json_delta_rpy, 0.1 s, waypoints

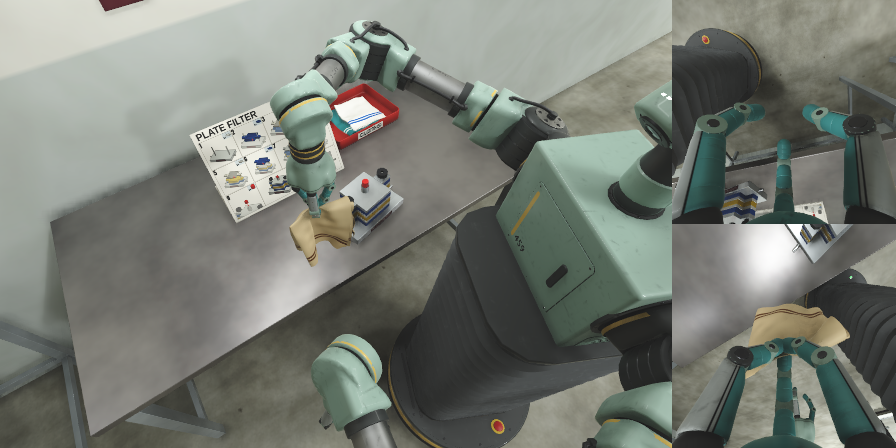R 471 -193 345, 0 0 -100, -82 57 0, 0, tips 0 -7 147, 5 1 146, -10 6 147. L 451 150 180, 0 0 -100, 78 63 0, 50, tips 0 33 147, 29 -17 147, -29 -16 147. Base. Camera 453 254 913, -3 -57 -82, -99 11 -5

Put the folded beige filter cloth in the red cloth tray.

{"right": {"position": {"x": 0.3, "y": 0.2, "z": 0.0}, "rotation": {"roll": 0.4, "pitch": 0.3, "yaw": 0.4}, "grip": 0.33, "thumb": {"thumb_x": 0.0, "thumb_y": 31.9, "thumb_z": -24.4}, "index": {"index_x": -36.8, "index_y": -19.2, "index_z": -38.3}, "middle": {"middle_x": 38.6, "middle_y": -23.2, "middle_z": -37.9}}, "left": {"position": {"x": 0.3, "y": 0.2, "z": -0.1}, "grip": 0.36, "thumb": {"thumb_x": 0.0, "thumb_y": 0.7, "thumb_z": 0.2}, "index": {"index_x": -0.2, "index_y": 0.0, "index_z": 0.0}, "middle": {"middle_x": -0.5, "middle_y": -0.1, "middle_z": -0.1}}, "base": {"forward": -26.0, "left": -43.6, "turn_left": 4.4}}
